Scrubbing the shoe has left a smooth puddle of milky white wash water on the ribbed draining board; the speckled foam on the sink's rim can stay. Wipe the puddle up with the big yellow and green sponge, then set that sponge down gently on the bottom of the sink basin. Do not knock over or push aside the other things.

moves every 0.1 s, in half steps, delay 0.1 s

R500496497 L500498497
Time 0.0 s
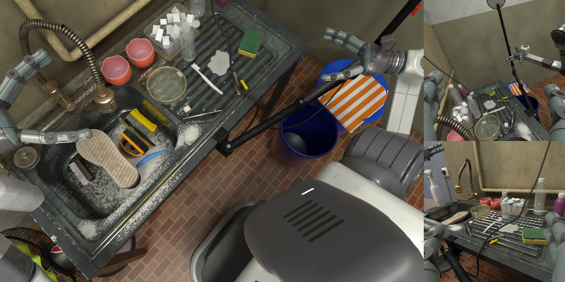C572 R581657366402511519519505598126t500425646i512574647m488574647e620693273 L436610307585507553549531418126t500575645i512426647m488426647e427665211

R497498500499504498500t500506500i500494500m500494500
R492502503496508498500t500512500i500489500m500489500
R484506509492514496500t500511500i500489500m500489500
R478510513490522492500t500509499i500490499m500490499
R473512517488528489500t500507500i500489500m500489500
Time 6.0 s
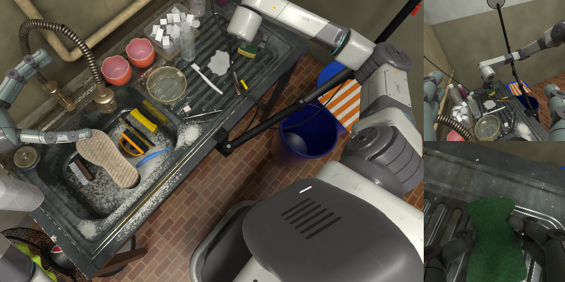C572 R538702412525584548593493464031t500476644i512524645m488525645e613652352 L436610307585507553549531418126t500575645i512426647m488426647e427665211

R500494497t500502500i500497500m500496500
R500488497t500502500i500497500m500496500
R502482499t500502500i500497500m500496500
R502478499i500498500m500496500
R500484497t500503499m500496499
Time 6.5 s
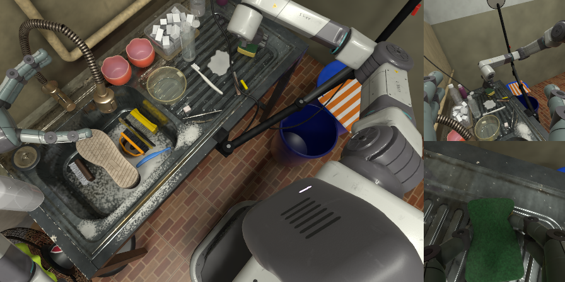C572 R538700412524584548593493464040t500471646i512526647m488528647e613651352 L436610307585507553549530418126t500575645i512426647m488426647e427665211

Ri500498499m500496499
Rt500504499
Rm500496499
R502496499500498500500
R499496498500492500500t500504499m500496499
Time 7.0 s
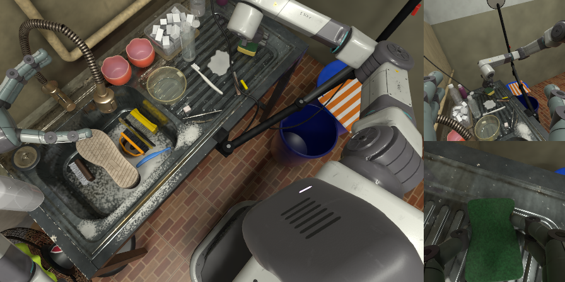C572 R538699412524585548593493464042t500469646i512528647m488529647e613651352 L436610307585507553549531418126t500575645i512426647m488426647e427665211

R497496500500482500500
R497496502500472500500
R495496503500466500500
R493496505500462500500
R492496506501462502500
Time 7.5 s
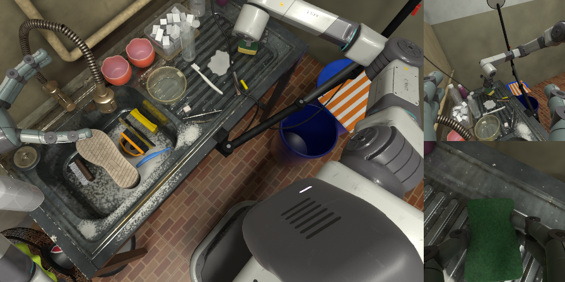C572 R536699414512585552599493490044t500468646i512528647m488529647e619645352 L436610307585507553549531418126t500575645i512426647m488426647e427665210

R493496505501462502500
R493496505500462500500
R493496505500462500500
R493496505498462501500
R493496505498462501500
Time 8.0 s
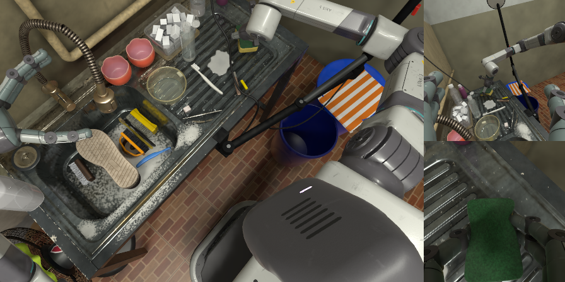C572 R533699416491585552596493528044t500468646i512528647m488529647e625635351 L436610307585507553549531418126t500575645i512426647m488426647e427665210

R492496506501462502500
R492498506501462502500
R495496506500460500500
R495496506500462500500
R492496506500462500500
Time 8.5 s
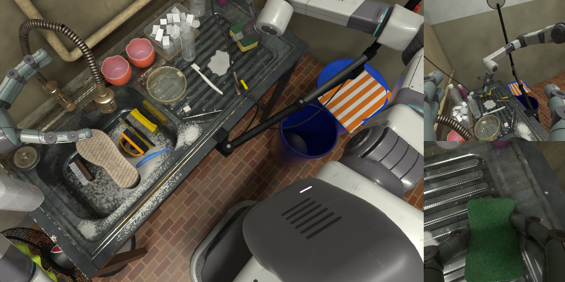C572 R531700418475585547582493557044t500468646i512528647m488529647e628626351 L436610307585507553549531418126t500575645i512426647m488426647e427665210

R492498506501462502500
R492498503501462502500
R496500501500462500500
R496498501500462500500
R494500499500462500500
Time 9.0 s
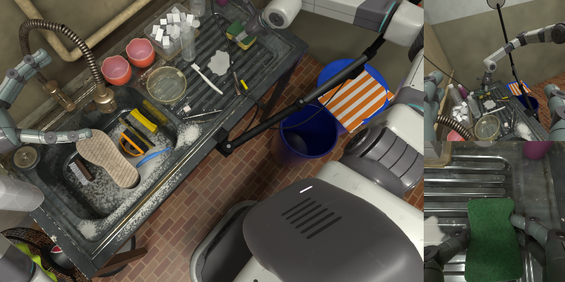C572 R528700419460585535558493581044t500468646i512528647m488529647e629624350 L436610307585507553549531418126t500575645i512426647m488426647e427665210

R495500496500462500500
R497502495501462502500
R498502494501462502500
R497502492500462500500
R495502489500460500500
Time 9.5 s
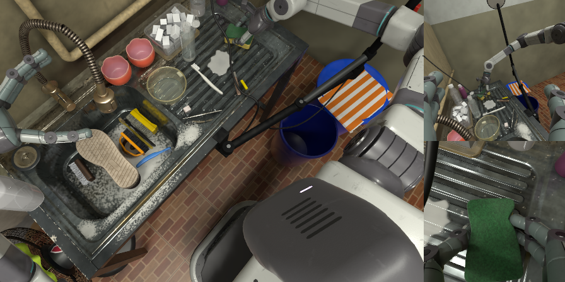C572 R527702418450585519526493596044t500468646i512528647m488529647e628630350 L436610307585507553549531418126t500575645i512426647m488426647e427665210

R485502479500462500500
R474500467500462500500
R465500456500462500500
R464498455500462500500
R462498453500462500500
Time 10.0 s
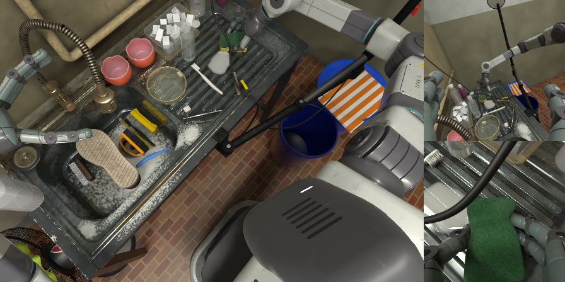C572 R518702408446584498487494599044t500468646i512528647m488529647e624641350 L436610307585507553549531418126t500575645i512426647m488426647e427665210

R462498453500462500500
R460496453500462500500
R461498454500464500500
R465498461500468500500
R474498467500474500500
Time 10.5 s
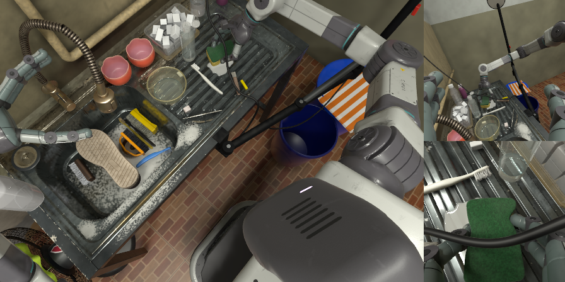C572 R509703398449584483458493590044t500468646i512528647m488529647e615650352 L436610307585507553549531418126t500575645i512426647m488426647e427665210

R495496472500486500500
R514498475
R524498478
R526498477
R524498478
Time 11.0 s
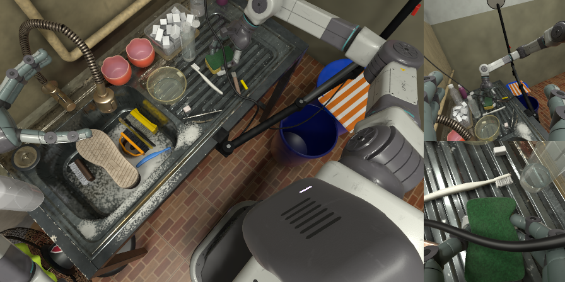C572 R511702392450584480452493588044t500468646i512528647m488529647e619647351 L436610307585507553549531418126t500575645i512426647m488426647e427665210

R523498481
R525498497500504500500
R527496515500508500500
R533496530500510500500
R536498538500512500500
